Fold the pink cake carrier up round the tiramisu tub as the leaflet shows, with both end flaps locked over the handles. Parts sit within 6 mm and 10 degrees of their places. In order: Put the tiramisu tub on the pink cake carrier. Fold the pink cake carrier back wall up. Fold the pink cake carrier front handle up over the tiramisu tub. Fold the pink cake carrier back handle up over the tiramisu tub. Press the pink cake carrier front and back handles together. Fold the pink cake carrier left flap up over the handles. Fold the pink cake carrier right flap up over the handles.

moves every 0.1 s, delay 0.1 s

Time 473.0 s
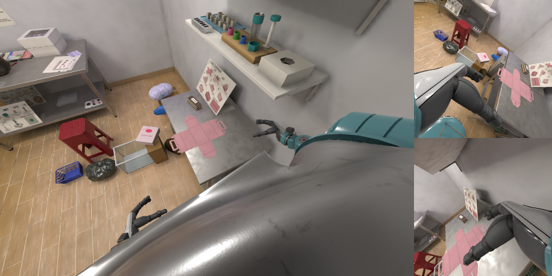C556 R566642361412539528537518591096t515488623i521606624m504606625e590600257 L449653272561542567579457455096t515512623i521394624m504394625e444599160 E467556

hold
B501501498
B504505493
B509509485
B513514477
B517518470
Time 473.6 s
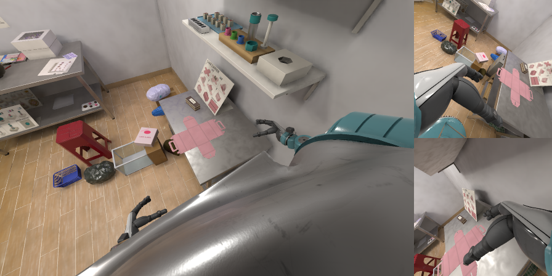C556 R566642361412539528537518591096t515488623i521606624m504606625e589600257 L448653272561542567579457455096t515512623i521394624m504394625e444599160 E467556

B521523464
B525526458
B529529451
B532533445
B535536441
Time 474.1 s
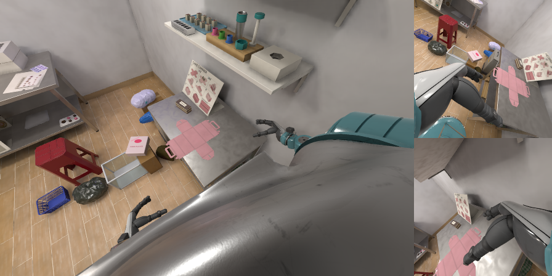C556 R566642361412539528537518591096t515488623i521606624m504606625e589600257 L448653272561542567579457455096t515512623i521394624m504394625e444599160 E467556

B539538436
B542541431
B543543428
B545544425
B547545422
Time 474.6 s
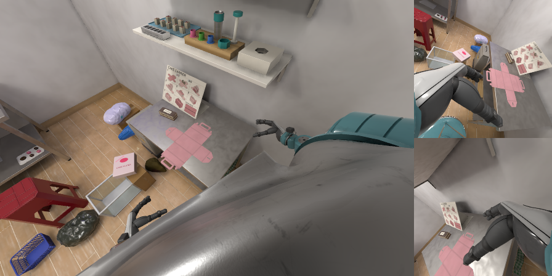C556 R566642361412539528537518591096t515488623i521606624m504606625e590600257 L449653272561542567579457455096t515512623i521394624m504394625e444599160 E467556

B548547420
B549547420
B549547420
B549547420
B548547420
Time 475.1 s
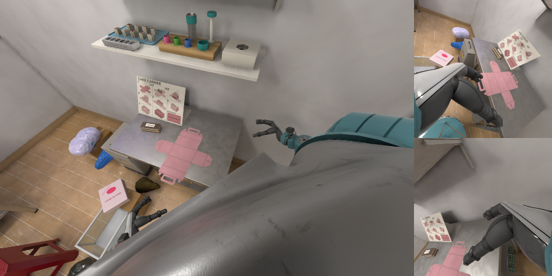C556 R566642361412539528537518591096t515488623i521606624m504606625e590600257 L449653272561542567579457455096t515512623i521394624m504394625e444599160 E467556

B547546422
B545544424
B544543427
B542541431
B539538435
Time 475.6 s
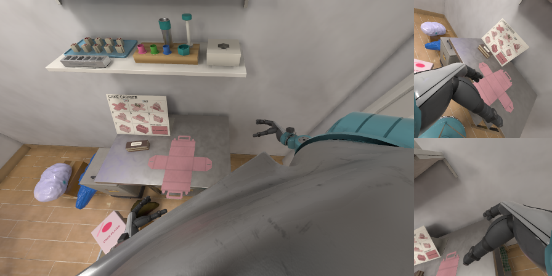C556 R566642361412539528537518591096t515488623i521606624m504606625e590600257 L449653272561542567579457455096t515512623i521394624m504394625e444599160 E467556

B535536440
B532533445
B529530451
B525526457
B521522463
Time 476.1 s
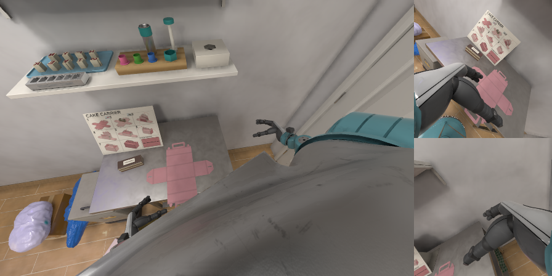C556 R566642361412539528537518591096t515488623i521606624m504606625e590600257 L449653272561542567579457455096t515512623i521394624m504394625e444599160 E467556

B518518470
B514515477
B509510484
B504505491
hold
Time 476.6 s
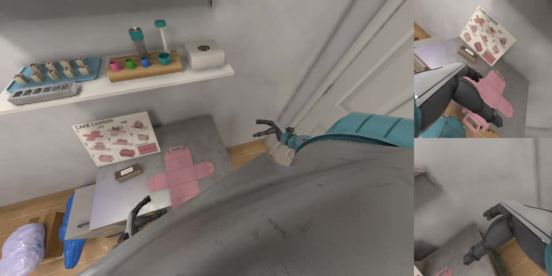C556 R566642361412539528537518591096t515488623i521606624m504606625e590600257 L449653272561542567578457455096t515512623i521394624m504394625e445599160 E467556

hold
hold
hold
hold
hold
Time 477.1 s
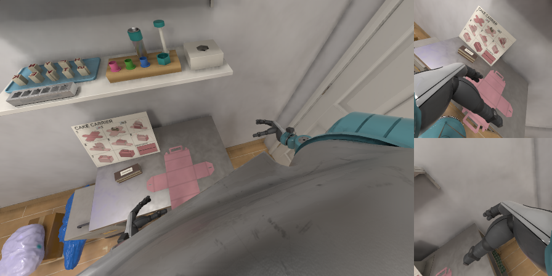C556 R566642361412539528537518591096t515488623i521606624m504606625e590600257 L449653272561542567579457455096t515512623i521394624m504394625e444599160 E467556

L501499500
R501499500e504504498 Le501505498
R500499500e507507497 Le501509496
Re508508496 Le501511496
Re508508496 Le501512496
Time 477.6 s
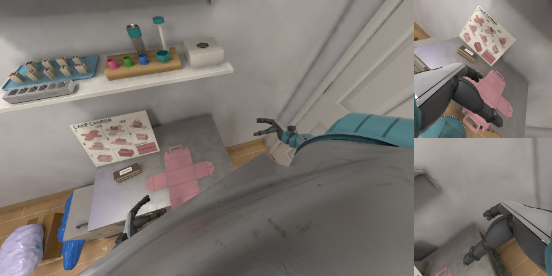C556 R566637361412539528537518591096t515488623i521606624m504606625e592597255 L449648272561542567579457455096t515512623i521394624m504394625e445597159 E467556

Re509510496 Le501514496
Re510511496 Le501516495
Re510512497 Le501517496
Re510512497 L500499500e501517496
Re510511497 Le501517497
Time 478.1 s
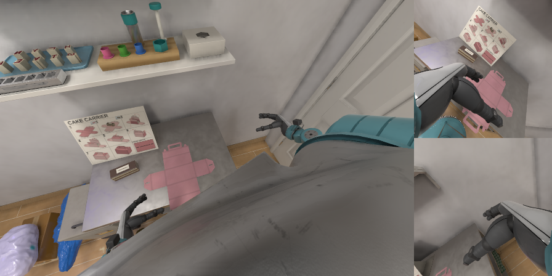C556 R566628360412539528537518591096t515488623i521606624m504606625e597594253 L449638271561542567579457455096t515512623i521394624m504394625e445596156 E467556

Re509511498 Le501517497
Re508511498 Le500517498
Re507510499 Le500515498
Re505509499 L500501500e500513499
R500501500e504507500 Le500511499
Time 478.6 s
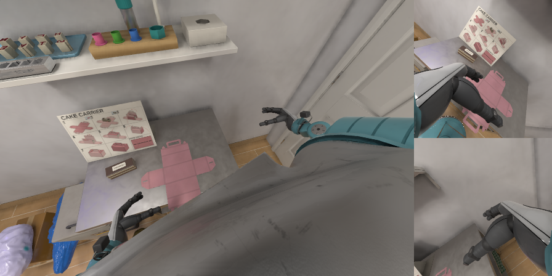C556 R567618360412539528537518591096t515488623i521606624m504606625e602589252 L449628271561542567579457455096t515512623i521394624m504394625e446595154 E467556

Re503505500
hold
hold
hold
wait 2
R500502500e500503500 Le500504500
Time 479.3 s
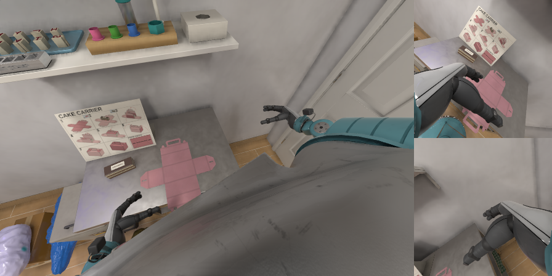C556 R567616360412539528537518591096t515488623i521606624m504606625e603588251 L449626270561542567579457455096t515512623i521394624m504394625e446594154 E467556

R500506500e500507500 L500499500e500507500
R500510500e500510500 L500499500e500510500
R500512500e500511500 L500500500e500511500
R500510500e500510500 L500501500e500510500
R500505500e500506500 Le500506500
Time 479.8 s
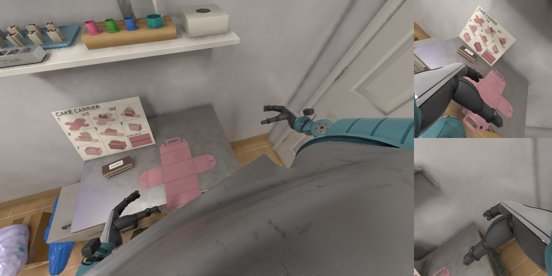C556 R567616359412539528537518591096t515488623i521606624m504606625e603588251 L450621270561542567579457455096t515512623i521394624m504394625e447594154 E467556

hold
hold
hold
E512499
E539498
E571496
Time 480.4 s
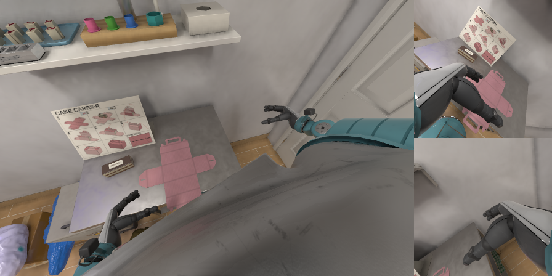C556 R571615357413539531540518590096t515488623i521606624m504606625e604588248 L451621271563542566577457453096t515512623i521394624m504394625e444594155 E469556

E594494
E598494
E581495
E550497
hold
